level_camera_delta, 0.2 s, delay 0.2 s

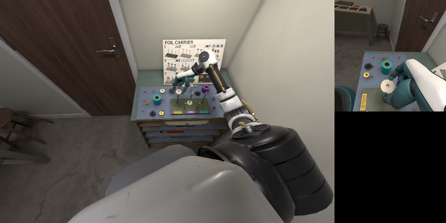R 70 523 460, -18 89 -42, -92 0 40, 18, tips 15 24 124, 15 70 125, 7 44 68, -10 42 60, -22 40 54. Base. Camera 672, 0 86 52, 100 0 0

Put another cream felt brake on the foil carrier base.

R500531499500500500485t500505499i501495499m500500500r500500500l501500499 B500500500
